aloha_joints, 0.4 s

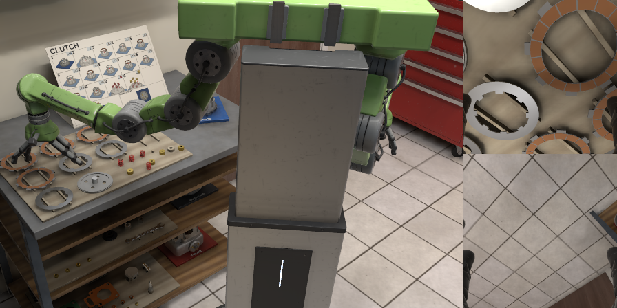R joints 20 -41 67 90 110 160 -1, 349 -296 86, 0 0 -100, 0 100 0, 126, tips 18 -74 147, 18 74 147, -18 74 147, -18 -74 147. L joints 79 24 28 54 128 137 -40, 182 713 67, 0 -2 -100, -2 100 -2, 126, tips 18 98 131, 18 -104 128, -18 -75 146, -18 75 146. Torso joints 727. Base. Camera -1082 102 976, 83 3 -55, 6 -100 3
[1.378, 0.425, 0.495, 0.941, 2.240, 2.395, -0.690, 1.00, 0.018, 0.098, 0.131, 0.018, -0.104, 0.128, -0.018, -0.075, 0.146, -0.018, 0.075, 0.146, 0.357, -0.710, 1.176, 1.574, 1.918, 2.786, -0.012, 1.00, 0.018, -0.074, 0.147, 0.018, 0.074, 0.147, -0.018, 0.074, 0.147, -0.018, -0.074, 0.147, 0.727, 0.000, 0.000, 0.000]

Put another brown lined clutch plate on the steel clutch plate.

[1.467, 0.589, 0.371, 0.828, 2.335, 2.247, -0.679, 1.00, 0.018, 0.098, 0.131, 0.018, -0.105, 0.126, -0.018, -0.075, 0.146, -0.018, 0.075, 0.146, 0.358, -0.709, 1.175, 1.573, 1.917, 2.785, -0.012, 1.00, 0.018, -0.074, 0.147, 0.018, 0.074, 0.147, -0.018, 0.074, 0.147, -0.018, -0.074, 0.147, 0.727, 0.000, 0.000, 0.000]
